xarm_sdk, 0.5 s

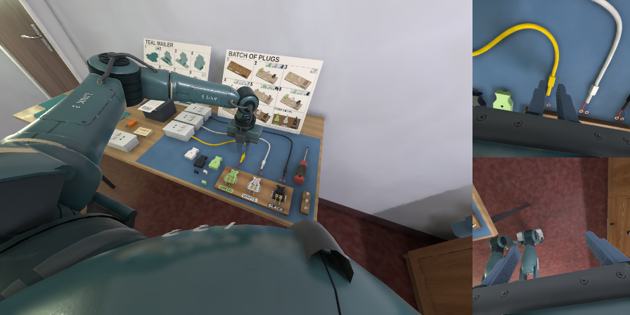R 329 -350 201, 0 0 -100, 0 -100 0, 110. L 502 169 41, 0 0 -100, 1 -100 0, 19. Base. Head 23 49. Camera 101 30 481, 61 26 -75, 39 -92 0
right.set_servo_cartesian([328.7, -350.2, 201.0, -180.0, 0.0, 0.1])
right.set_gripper_position(850)
left.set_servo_cartesian([502.3, 169.3, 40.6, -179.9, 0.2, 0.3])
left.set_gripper_position(144)
base.move(0.0, 0.0, 0.0)
head.move(22.9, 48.6)

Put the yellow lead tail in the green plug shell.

right.set_servo_cartesian([328.7, -350.2, 200.9, -180.0, 0.0, 0.1])
left.set_servo_cartesian([502.6, 168.8, 29.8, -179.9, 0.2, 0.4])
head.move(22.8, 48.6)
